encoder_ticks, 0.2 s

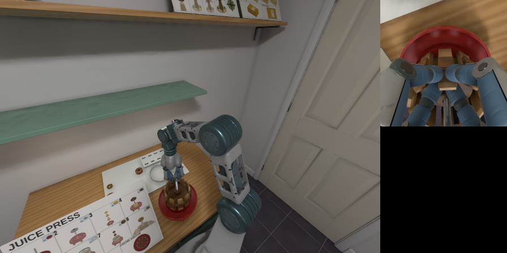R joints 68 -79 17 107 -8 64 171, 443 -67 153, -15 3 -99, -89 -44 12, 12, tips 0 -14 156, 16 0 156, 0 17 156, -15 0 156. Torso joints 589. Base. Camera 14 114 780, 69 -46 -55, -55 -83 0
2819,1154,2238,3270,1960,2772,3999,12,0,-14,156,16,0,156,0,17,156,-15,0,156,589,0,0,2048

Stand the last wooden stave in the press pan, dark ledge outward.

2820,1152,2247,3278,1964,2754,3994,0,0,-2,149,-1,-1,147,-2,-2,146,4,-1,145,589,0,0,2048
